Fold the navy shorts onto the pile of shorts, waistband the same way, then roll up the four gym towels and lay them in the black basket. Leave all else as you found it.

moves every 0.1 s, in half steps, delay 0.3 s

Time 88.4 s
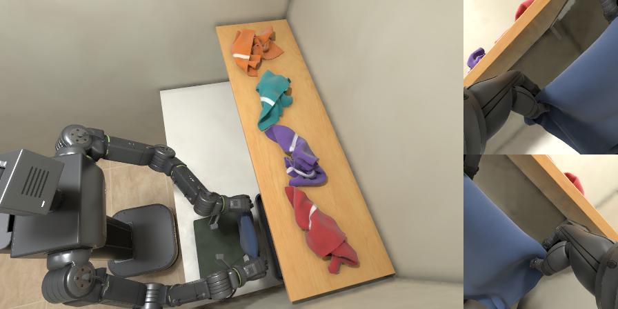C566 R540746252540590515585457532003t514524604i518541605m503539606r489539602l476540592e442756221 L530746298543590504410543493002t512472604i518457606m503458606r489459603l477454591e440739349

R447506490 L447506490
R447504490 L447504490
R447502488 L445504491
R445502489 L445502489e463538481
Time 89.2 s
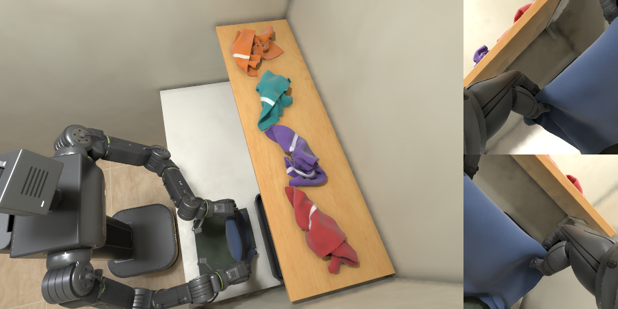C566 R525751249540591515585458532003t514524604i518541605m503539606r489539602l476540592e428761216 L515751295543590503410543493002t512472604i518457606m503458606r489459603l477454591e433747351

R492536500 L492536500
R496532501 L497532503
R498524501 L496524501
R496514501 L496514501
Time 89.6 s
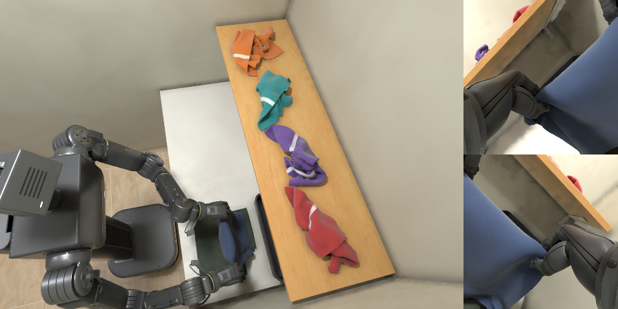C566 R519754247540591515585458532003t514524604i518541605m503539606r489539602l476540592e422763215 L509754293542591503410542493002t512472604i518457606m503458606r489459603l477454591e426754346

L496506501
hold
hold
hold
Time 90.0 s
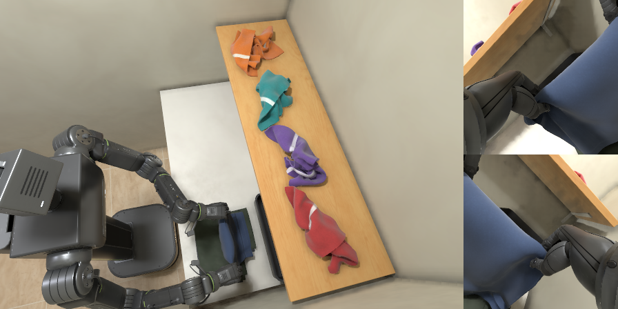C566 R519759247540591515585458532003t514524604i518541605m503539606r489539602l476540592e419764216 L509759294542591503410542493002t512472604i518457606m503458606r489459603l477454591e424755346

hold
hold
hold
hold
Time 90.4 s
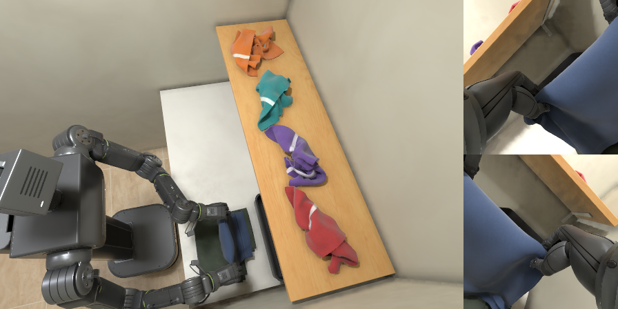C566 R519759247540591515585458532003t514524604i518541605m503539606r489539602l476540592e419764216 L509759294542591503410542493002t512472604i518457606m503458606r489459603l477454591e424755346

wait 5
R507496504 L505496505
R517492508 L517494510
R531490514 L532492516
R541488520 L541490520
R548490522 L548490522
R550490521 L550490523
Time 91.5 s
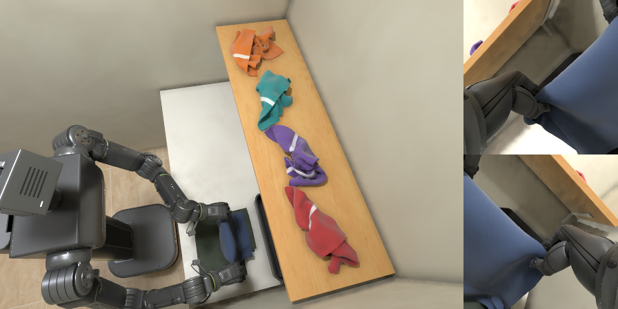C566 R521759248540591515585458532003t514524604i518541605m503539606r489539602l476540592e420764216 L511759294542591503410542493002t512472604i518457606m503458606r489459603l477454591e425755346

R550492521501500498500 L550492523499500498500
R550494521501500496500 L550494523501500496500
R550496521502500493500 L550496523500500494500
R550498521 L550496523500500494500
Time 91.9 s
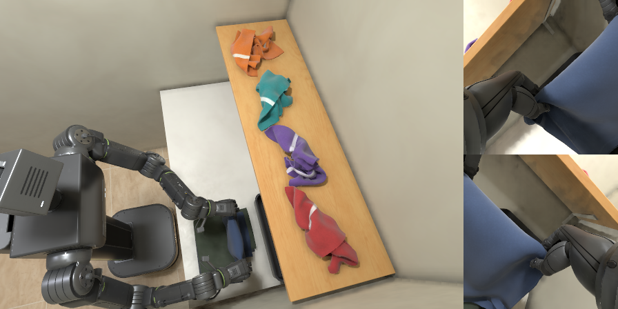C566 R529758251539591515585458532003t514524604i518541605m503539606r489539602l476540592e428762219 L519758297542591503410542493002t512472604i518457606m503458606r489459603l477454591e428752346

R547496520502500493500 L546498522500500494500
R543496519 L541496520500500494500e520480505
R532498516501500496500 L532498516500500494500e518482505
R522496512501500496500 L522496512
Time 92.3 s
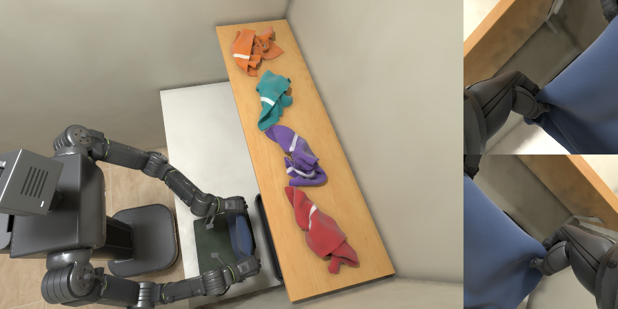C566 R538758254541590516584456532003t514524604i518541605m503539606r489539602l476540592e434760222 L528758300544590504411544493002t512472604i518457606m503458606r489459603l477454591e432749346

R512496507 L513498509
hold
hold
hold
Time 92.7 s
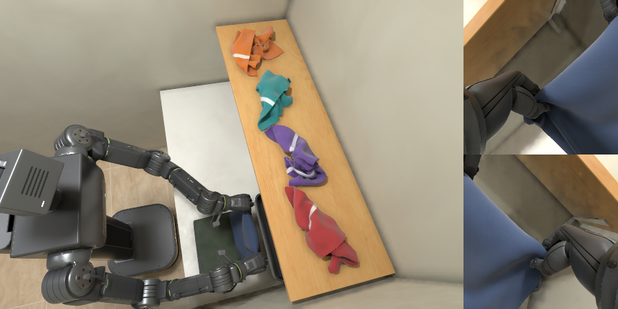C566 R544758256543589516583454532003t514524604i518541605m503539606r489539602l476540592e439759224 L533758302546588504412547493002t512472604i518457606m503458606r489459603l477454591e434746347

hold
R487502499t504541477 L487500499
R476504496 L476504496
R462508492501500502500 L463508494
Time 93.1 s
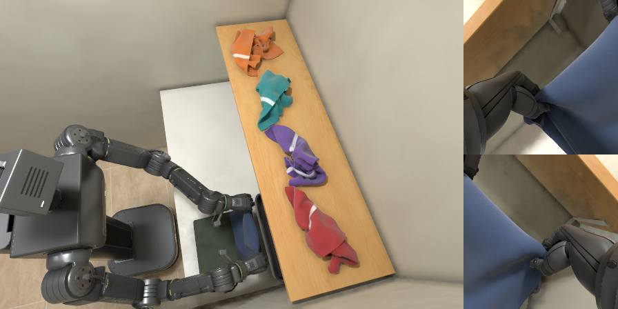C566 R544758256544588516582453531003t514524604i518541605m503539606r489539602l476540592e439758225 L534758303547588504412547493002t512472604i518457606m503458606r489459603l477454591e435746347

R452510491 L452512491501500502500
R447514490499500502500 L445514491499500502500
R445516489 L443514489
R445516489499500502500 L443516489499500502500
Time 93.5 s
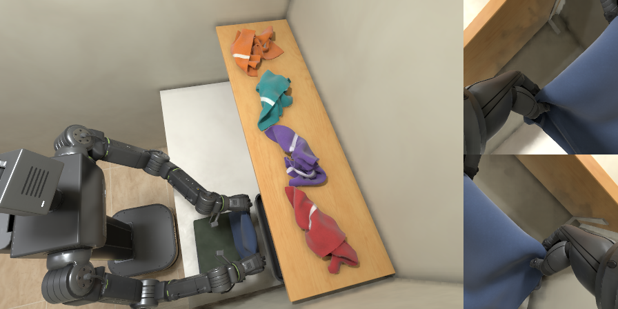C566 R541759256544588516583453531003t514524604i518541605m503539606r489539602l476540592e437759224 L531759302547588504412547493002t512472604i518457606m503458606r489459603l477454591e433748347

R443516489e452516493 L443516489
R443516489499500502500 L443516489
R443516489499500502500 L443516489501500502500
R445516489499500502500 L443518489
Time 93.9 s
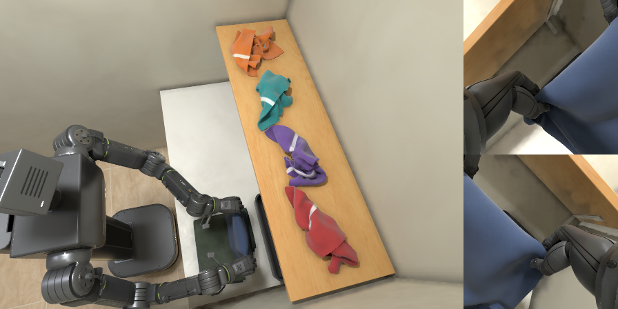C566 R532761254543589516583454532003t514524604i518541605m503539606r489539602l476540592e430762221 L522761300546589503411546493002t512472604i518457606m503458606r489459603l477454591e428752348

R444516487 L445518489499500504500e474518505
R444516487499500502500 L445518489
R445518489 L445518489
R445518489499500502500 L445518489
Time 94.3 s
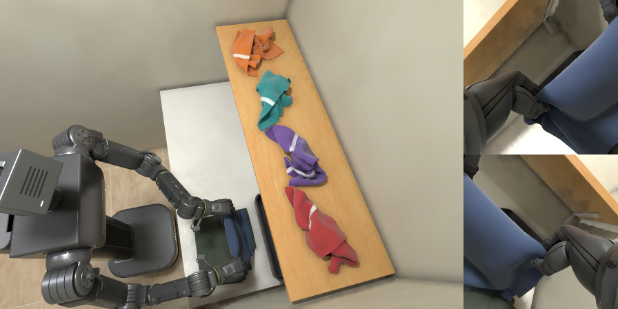C566 R523764252542589516584455532003t514524604i518541605m503539606r489539602l476540592e421765220 L513764298545589503411545493002t512472604i518457606m503458606r489459603l477454591e423756349

R445518489 L445518489501500502500
R447516490499500502500 L447516490
R454516490 L454516490501500502500
R463512494 L463512494
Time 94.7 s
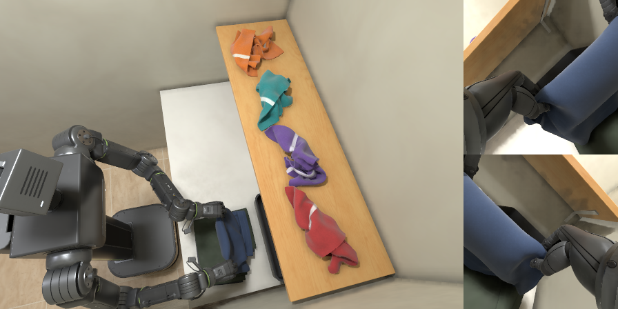C566 R515767250541590515584456532003t514524604i518541605m503539606r489539602l476540592e412766218 L505767296544590503410544493002t512472604i518457606m503458606r489459603l477454591e418759350

R472510496501500502500 L472510496
hold
hold
hold
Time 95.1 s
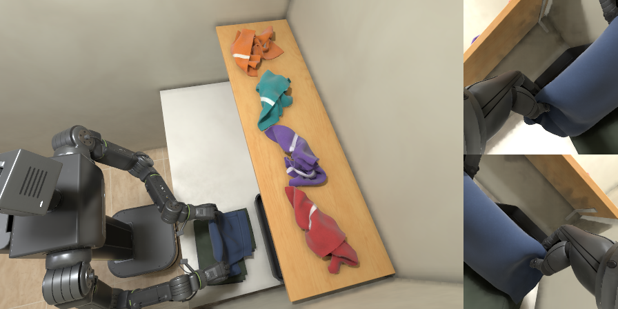C566 R508770248540590515584457532003t514524604i518541605m503539606r489539602l476540592e404766216 L498770295543590503410543493002t512472604i518457606m503458606r489459603l477454591e413762350

hold
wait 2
R489504499 L489504499
R482512497 L482512497
R473522493 L473522493
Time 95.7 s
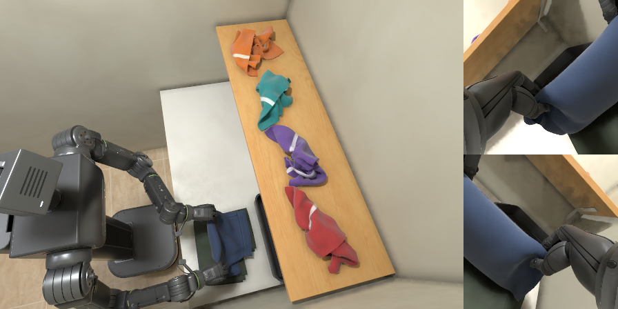C566 R507771248540591515585458532003t514524604i518541605m503539606r489539602l476540592e402766215 L496771294543590503410543493002t512472604i518457606m503458606r489459603l477454591e412762350

R466530491499500498500 L466530491e478508504
R462536490 L462536490e474510505
R462540490 L462540490499500498500
R464542490 L464544491
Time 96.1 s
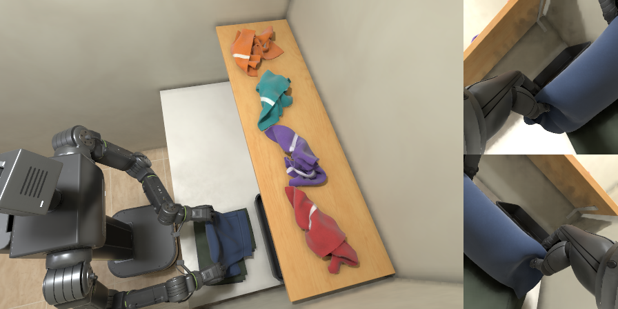C566 R504773247540591515585458532003t514524604i518541605m503539606r489539602l476540592e400766215 L494773293543590503410543493002t512472604i518457606m503458606r489459603l477454591e410763350

R466544491501500498500 L466546491499500498500
R470546490 L469546492
R473548491 L471548492499500498500
R473548491501500498500 L473548493499500498500
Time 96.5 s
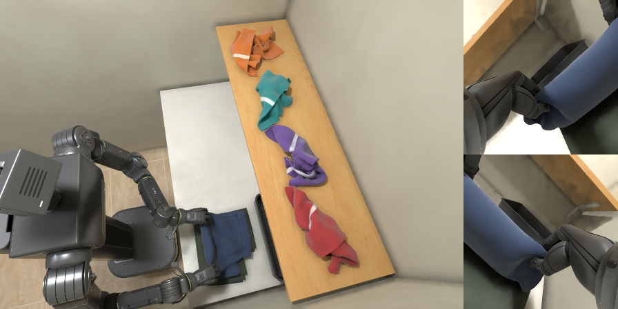C566 R498780246540590515584457532003t514524604i518541605m503539606r489539602l476540592e392765214 L488780292543590503410544493002t512472604i518457606m503458606r489459603l477454591e406765350

R475550493 L475550493501500496500
R477550492501500498500 L477550494e482504501
R479552493 L477552494501500496500
R482548495501500496500 L482548495
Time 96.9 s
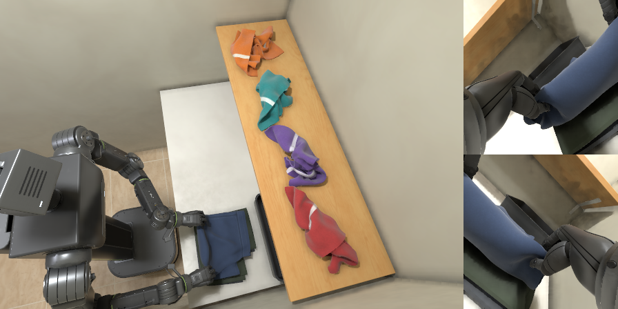C566 R494787244542590516584456532003t514524604i518541605m503539606r489539602l476540592e386763212 L484788290544590503411544493002t512472604i518457606m503458606r489459603l477454591e401766350

R484544496 L484544496
R487534498 L489536497499500498500
R491524498m502486491 L491526498
R496516499
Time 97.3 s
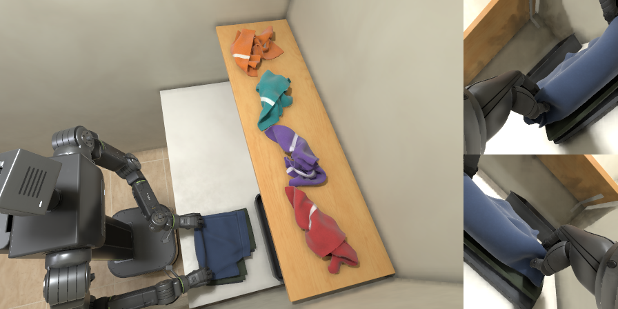C566 R491796243543589516583454531003t514524604i518541605m503540606r489539602l476540592e382762210 L481796289546589504412546493002t512472604i518457606m503458606r489459603l477454591e398767350

Lm502515491r502508496
L499506502
hold
hold
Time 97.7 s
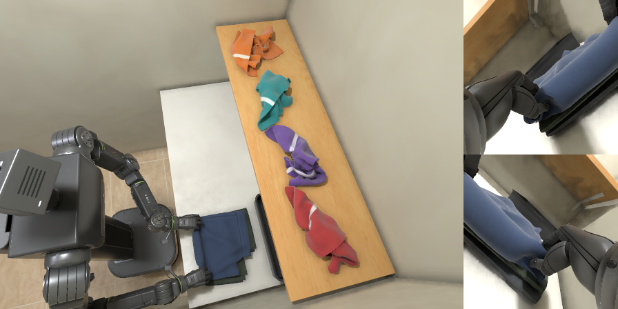C566 R490799243544588517583453531003t515524604i518541605m503540606r489539602l476540592e381761209 L480799289547588504412547493002t512472604i518456606m503458606r488459604l477454591e396767349

Ri495475485
Rt504541478
R500500500500500500500t503536482i497481489m501492494r499503501l499504501 L501500502t505463480i497521489m501510494r502503498l499497502
R500490500t500514496i499503500m500511500r499514502l496517503 L501490502t502488496i499499499m500491500r499487502l498486503
R500484500t498486501i501529502m499530501r499532501l498530501 L501484502t500518501i500475501m500473500r499469501l500477502
R500480500t498475501i500534500m498529500r500532499l502527499 L501478502t500527500i499468499m500470499r499468499l501477499
R498478501t498470500i499529497m499522498r501521498l503520497 L499478502t500532499i499471497m501477498r501479498l502482497
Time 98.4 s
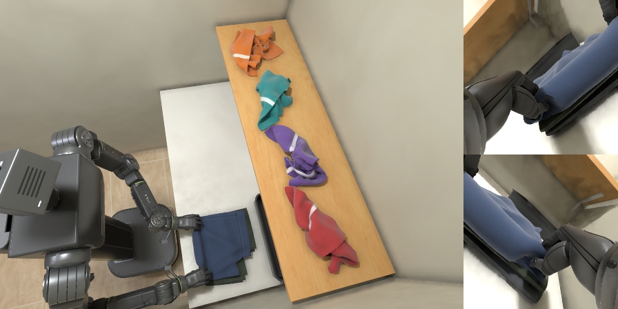C566 R490799243544588517583453531004t515525604i518542605m504540606r489540603l476540592e381761209 L480799289547588503412547493002t512471604i518456606m503457606r488460603l477453591e396768349

R498480501t499484499i499513497m500513497r502510498 L498480501t501523497i499487497m501488498r502490498l501489497
R498482501t500496499i499503499m500506499r501504499l501507498 L498484501t500507499i500497499r502495499
R499486502t500501500e496504509 L498486501t501498501i500501501
R492486500 L492486500
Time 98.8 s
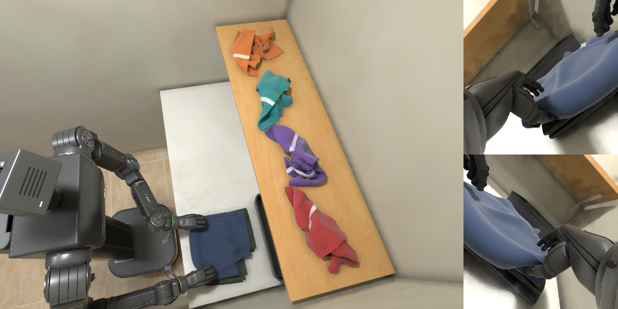C566 R490797242544588517583453531053t513506605i518574606m504570606r488573603l476571593e381761209 L480797289547588504412547493054t512493605i518426606m503428606r488428603l476427592e396768349

R483484499i500499500 L483484499t500497500
R472476496 L472476496t499498500
R465464493 L465464493
R464454498 L464454498e471506494
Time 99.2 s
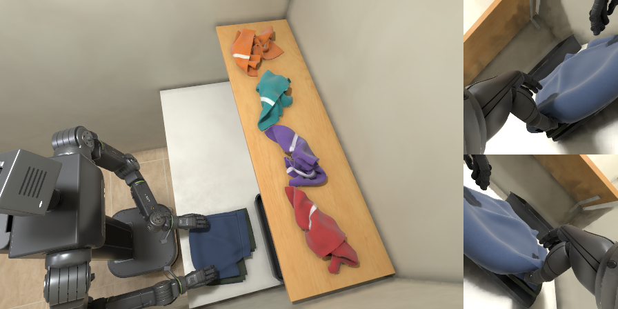C566 R490794242544588517583453531062t513502604i517577605m504576605r489577602l476578591e380761210 L480794289547588504412547493064t513499604i517423605m504423605r489423602l477422591e396768349

R470444504 L470446504e471506494
R478440510 L476442511e468506490
R482438516 L482438516e467506486
R486442516 L486440516e463506481
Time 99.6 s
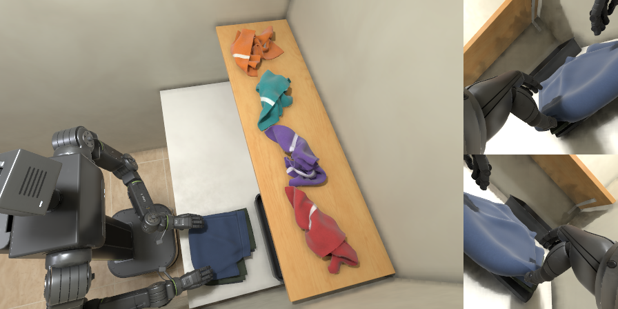C566 R485790242544588517583453531062t512502604i517576605m504576605r489577602l476578591e375759209 L475790288547588504412547493062t513498604i517423606m504423605r490423602l477422591e394768349

R488446516 L488446518e462506475
R490454515 L490454515e469504480
R492464515 L493466512e480502487
R494476510 L496476509
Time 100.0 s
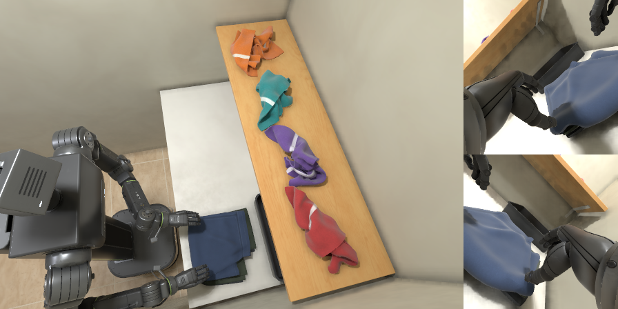C566 R482780243544588516583453531062t512502604i517576605m504576605r489577602l476578591e373759211 L472780290547588503412547493062t512498604i517423606m504423605r490423602l477422591e388769348

L498488507
hold
hold
hold
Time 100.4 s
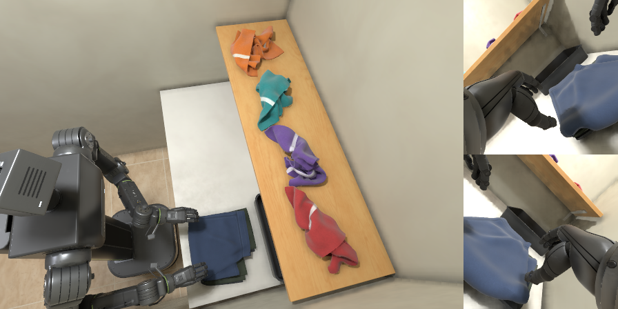C566 R481774245544588517583453531062t512502604i517576605m504576605r489577602l476578591e372759213 L471774292547588503412547493062t512498604i517423606m504423605r490423602l477422591e384770345

hold
hold
hold
L500500500
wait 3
R499498502
R499490502e501492502 L499490502e500492500
R499474502e501478502 L499476502e500476500
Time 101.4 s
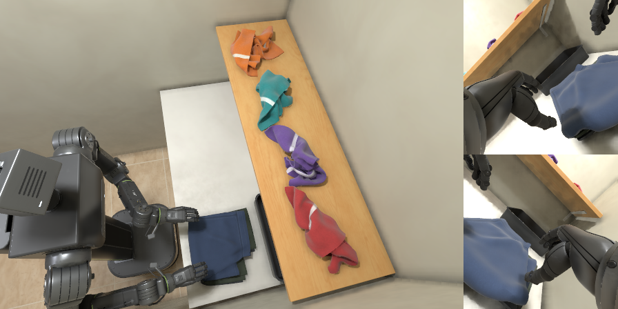C566 R481773246544588517583453531062t512502604i517576605m504576605r489577602l476578591e372759213 L471773292547588504412547493062t512498604i517423606m504423605r490423602l477422591e384770345

R498456501e501460502 L498458501e500460500
R498440501e502450499 L498442501e502448499
R498434501e502446499 L498434501e501444498
R498434501e502444499 L498432501e501444498
R498438501e502444499 L499438502e501444498
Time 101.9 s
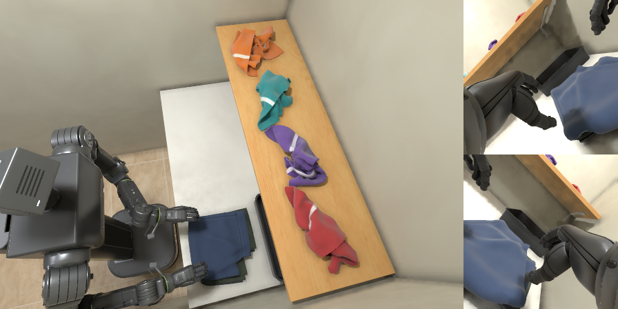C566 R481770246544588517583453531062t512502604i517576605m504576605r489577602l476578591e373757213 L471770292547588504412547493062t512498604i517423606m504423605r490423602l477422591e384767345

R499442502e500444500 L499442502e500444500
R499444502e500444500 L499444502e500444500
R499444502e500444500 L498444501e500444500
R498444501e500444500 L498444501e500444500
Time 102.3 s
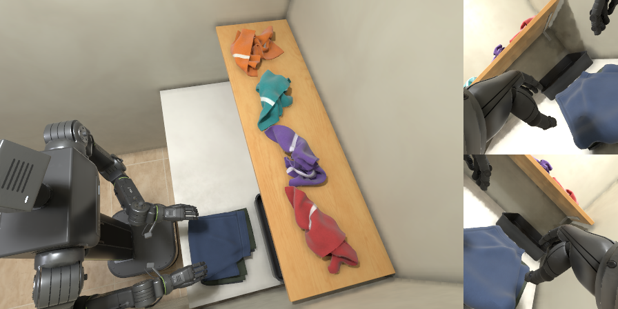C566 R481760246544588517583453531062t512502604i517576605m504576605r489577602l476578591e373748213 L471760292547588504412547493062t512498604i517423606m504423605r490423602l477422591e385758345

R498444501e500444500 L498446501e500444500
R498450501e498444501 L498450501e499444502
R499462502e496448501 L498462501e497450505
hold
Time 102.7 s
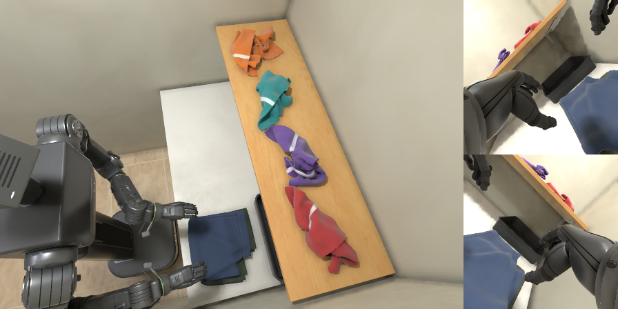C566 R481751246544588517583453531062t512502604i517576605m504576605r489577602l476578591e373739213 L471751292547588504412547493062t512498604i517423606m504423605r490423602l477422591e385749345

hold
L499498502
hold
hold
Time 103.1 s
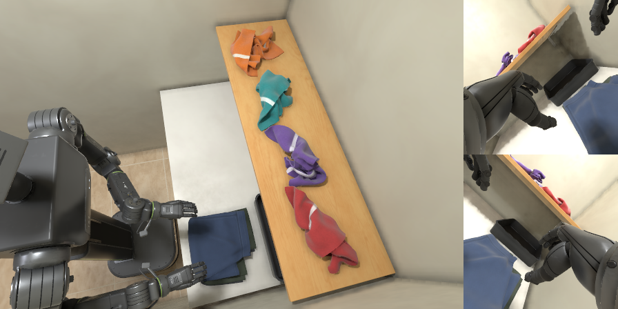C566 R481744246544588517583453531062t512502604i517576605m504576605r489577602l476578591e373731213 L471744292547588504412547493062t512498604i517423606m504423605r490423602l477422591e385741345

R498498501 B500502500
B500510500
B501523500
B502537501
B502549501
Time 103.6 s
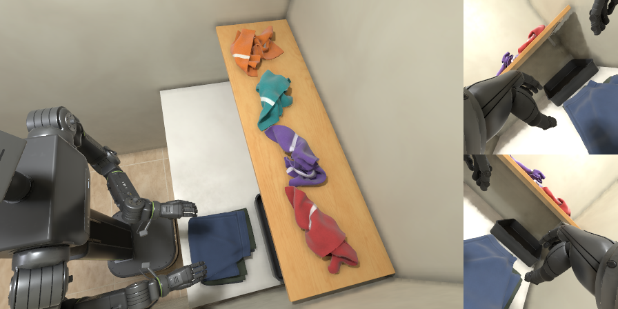C566 R481744246544588517583453531062t512502604i517576605m504576605r489577602l476578591e372730214 L471744292547588504412547493062t512498604i517423606m504423605r490423602l477422591e384740345

B502558501
B502562501
B502561501
B502555501
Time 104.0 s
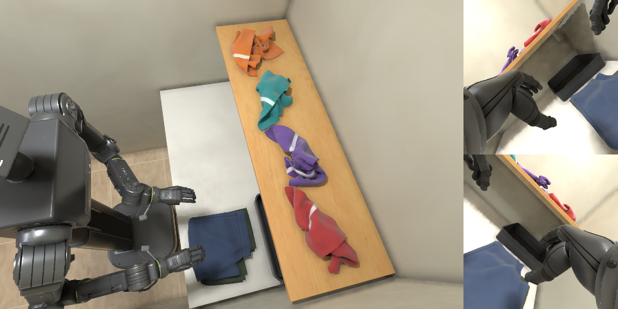C566 R478744262544588517582453531062t512502604i517576605m504576605r489577602l476578591e370731228 L468744309547588504412547493062t512498604i517423606m504423605r490423602l477422591e382740360

B502547501
B501535501
B501520500
hold
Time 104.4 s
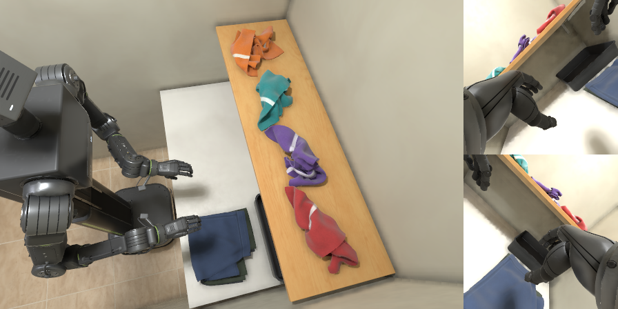C566 R474744288544588516582453532062t513502604i517576605m504576605r489577602l476578591e366730251 L464744334547588504412547492062t512498604i517423606m504423605r490423602l477422591e378740383

hold
hold
hold
hold
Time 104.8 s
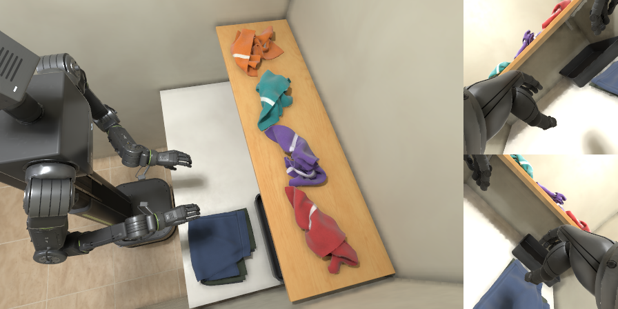C566 R473744295544588516582453532062t513502604i517576605m504576605r489577602l476578591e365730261 L463744341547588503412547492062t512498604i517423606m504423605r490423602l477422591e376740393

hold
hold
hold
hold
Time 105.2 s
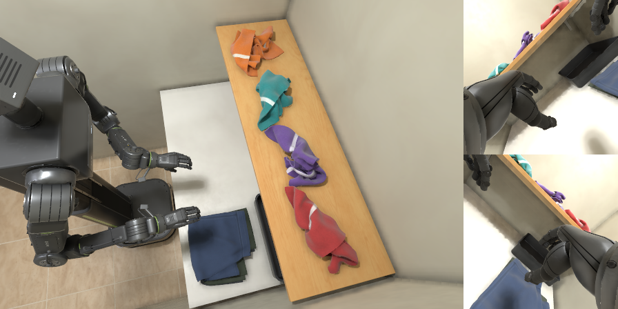C566 R473744294544588517582453532062t513502604i517576605m504576605r489577602l476578591e365730261 L463744340547588504412547493062t512498604i517423606m504423605r490423602l477422591e376740393

R516496506 L513498515
R536492517501502498500 L528494534501498498500
R564486528503502495500 L552488558500498494500
R583480535502504493500e588534525 L567484575500498494500
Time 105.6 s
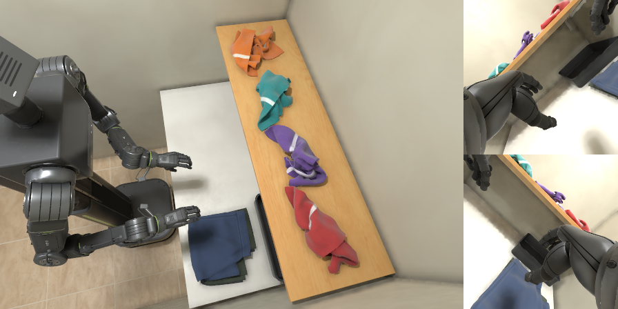C566 R473744294544588517582453532062t513502604i517576605m504576605r489577602l476578591e365730261 L463744340547588504412547493062t512498604i517423606m504423605r490423602l477422591e376740393

R594472538502504491500e603530519 L576476584500498492500
R594464540502504491500 L577470588502498491500
R591456536504504491500 L573462589501496489500
R585450536504504491500 L567454591501496489500e545480556
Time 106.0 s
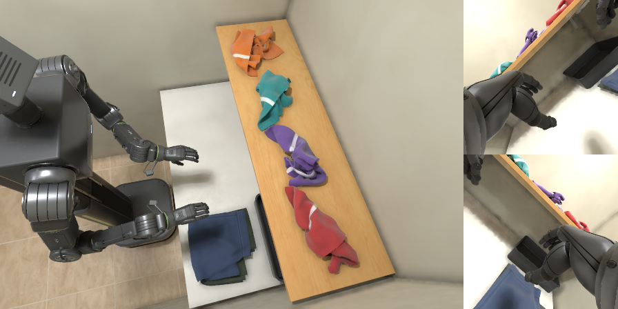C566 R483742298546587517582451530062t513502604i517576605m504576605r489577602l476578591e373735264 L471743349549587505413549492062t512498604i517423606m504423605r490423602l477422591e379740397

R578442534505504488500e595506521 L561448591501496489500e543478556
R569436532503504489500e589500514 L557442590501496489500e539474557
R558428529505504488500e581496514 L549436590501496489500
R547420526505504488500 L538428591503496489500
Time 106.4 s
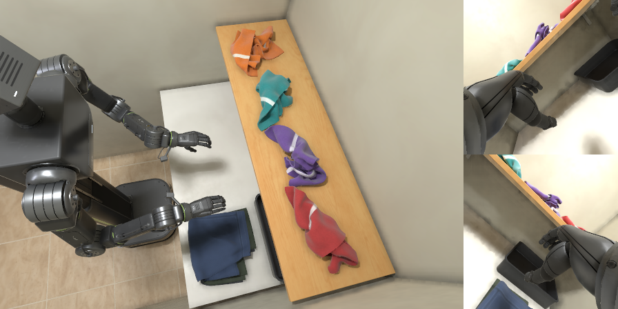C566 R499735303551584518580446527062t513502604i517576605m504576605r489577602l476578591e390738268 L484737363553585506416553491062t512498604i517423606m504423605r490423602l477422591e386738405

R534410526503504489500 L525418587503496489500
R524398524503504489500e570490520 L513410584503496489500
R515392525503504489500e573482506 L505404577501496489500
R510390522503504489500e574480506 L502402572501496489500
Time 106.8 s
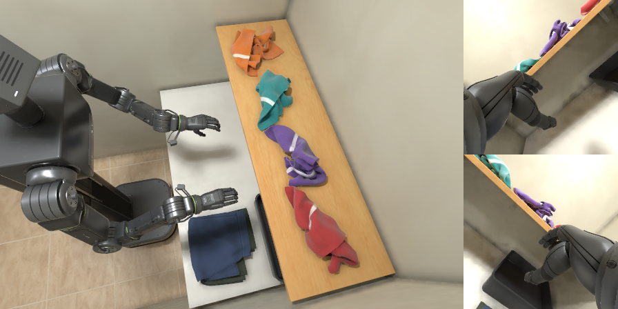C566 R509724308556581518577441524062t513502604i517576605m504576605r489577602l476578591e404738271 L492726377557581508419558490062t512498604i517423606m504423605r490423602l477422591e392733414

R512392520504504491500 L500396565501496489500
R513394517502504491500 L500394560502496491500
R519394517501502496500 L508392556502496493500e541454542
R527396515501502502500 L515390554e552448537
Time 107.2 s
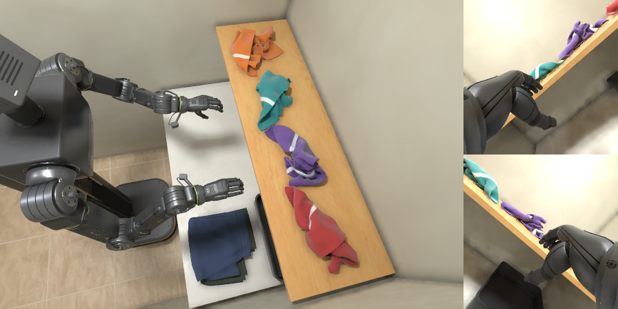C566 R512707312561577518574437522062t513502604i517576605m504576605r489577602l476578591e415736273 L494711390562578509423563488062t512498604i517423606m504423605r490423602l477422591e395729423

R535396515498504507500 L525390551501496502500e567438531
R542396517497504511500e619420516 L533392549498496509500
R547398520498502513500e629378436 L542392544498496513500e584402540
R551402517496502514500e627338377 L547392543496496516500e575358572
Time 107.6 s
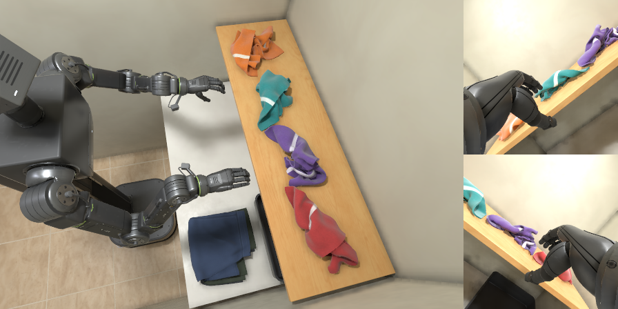C566 R516691314562576517574435520062t513502604i517576605m504576605r489577602l476578591e429731277 L496694399564576511425565488062t512498604i517423606m504423605r490423602l477422591e401722429

R556408507496504516500e608318369 L552394543496496516500e561332582
R558414500496506516500e584324409 L554396545496494516500e550336565
R556420499498506515500e560352456 L551404542496496514500e545362533
R551428504499504513500e545382489 L548416536496496514500e541390511
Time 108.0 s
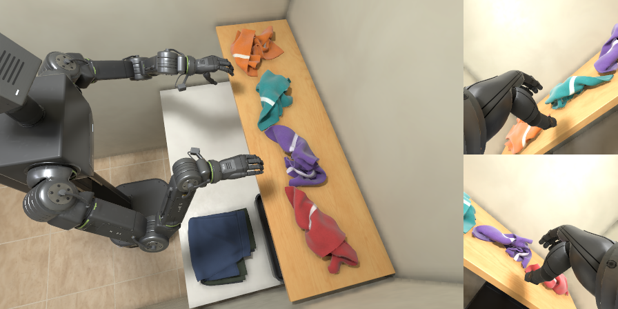C566 R524675319557581514578441521062t513502604i517576605m504576605r489577602l476578591e449714272 L503678406558580511421559485062t512498604i517423606m504423605r490423602l477422591e414708435

R543442504500502508500e533416505 L541434526e531414499
R533458505500500506500e522442512 L534450517498498507500e522432498
R520474503 L521470509e514456498
R506486500501500502500
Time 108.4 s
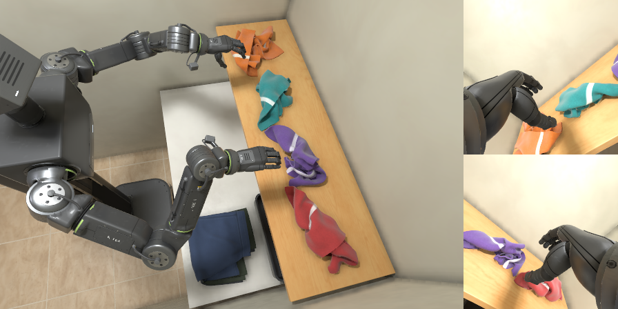C566 R533663318550586511584448519062t513502604i517576605m504576605r489577602l476578591e461689261 L512663412551585511416552482062t512498604i517423606m504423605r490423602l477422591e422684443

hold
hold
hold
hold
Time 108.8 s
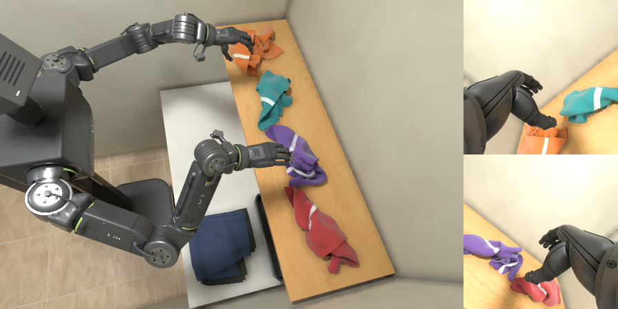C566 R537659319548587511585451519062t513502604i517576605m504576605r489577602l476578591e464681262 L516658414549587511415550481062t512498604i517423606m504423605r490423602l477422591e425675443

R498500501
hold
R498500499 L497498497
R498500499 L495498497
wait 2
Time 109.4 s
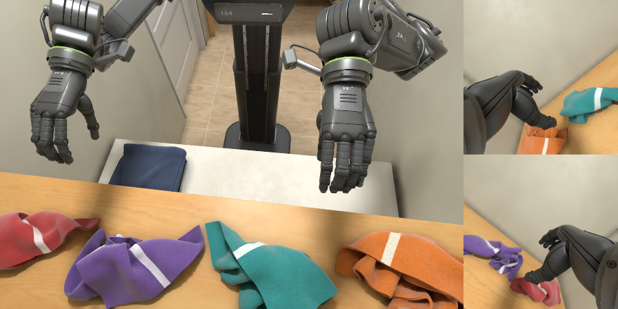C562 R428589304493587451487450414062t513502604i517576605m504576605r489577602l476578591e402612393 L525588289492587450513550586062t512498604i517423606m504423605r490423602l477422591e585605363

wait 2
Rt500499500i500502500m500495499r500499500
Rt500495500i498506500m500481492r500486497l501493502
Rt500491500i496510500m501464475r501464482l504472500
Rt500489499i496510499m501467463r502461466l506456482
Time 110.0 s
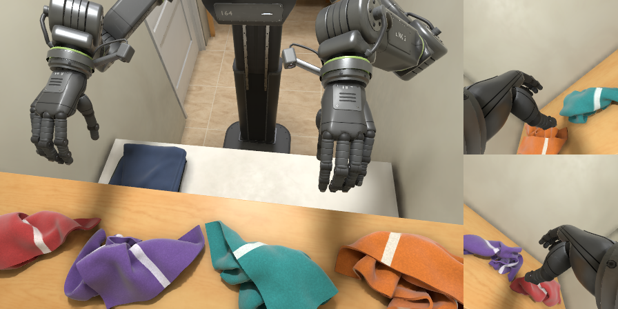C562 R428589304493587451487450414062t513502604i517576605m504576605r489577602l476578591e402612393 L525588290492587450513550586062t512498604i517423606m504423605r490423602l477422591e585605363

Rm502481470r502474458l504463462
Rm501495484l501484462
Rm500498494l500499479
Rm500500496l500502493
